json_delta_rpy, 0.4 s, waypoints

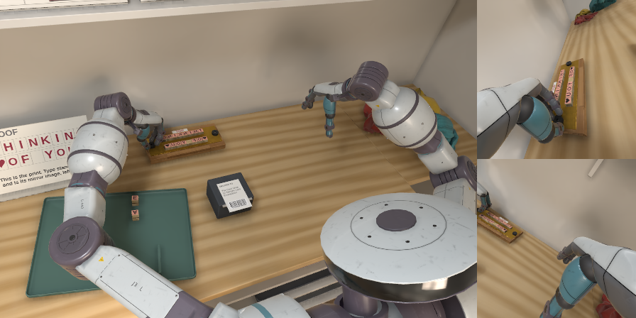R 720 -282 245, 0 0 -100, 100 0 0, 119, tips 21 -14 152, 30 130 154, 6 130 155. L 953 219 49, 1 -1 -100, -52 86 -2, 14, tips 22 -41 152, 34 -77 154, 8 -75 154. Base. Camera -14 418 1018, 60 -35 -72, -39 -91 12

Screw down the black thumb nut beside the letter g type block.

{"right": {"position": {"x": -0.1, "y": -0.3, "z": 0.4}, "rotation": {"roll": 0.1, "pitch": 0.0, "yaw": 0.0}, "index": {"index_x": 0.0, "index_y": -0.1, "index_z": 0.0}, "middle": {"middle_x": 0.0, "middle_y": -0.1, "middle_z": 0.0}}, "left": {"position": {"x": 2.1, "y": 0.7, "z": -0.8}, "rotation": {"roll": -0.2, "pitch": 0.5, "yaw": -34.1}, "grip": 0.10, "thumb": {"thumb_x": -0.5, "thumb_y": -0.6, "thumb_z": -0.1}, "index": {"index_x": 0.1, "index_y": 0.0, "index_z": -0.4}, "middle": {"middle_x": 0.0, "middle_y": 0.1, "middle_z": 0.0}}, "base": {"forward": 0.2, "left": -0.2, "turn_left": 0.0}}
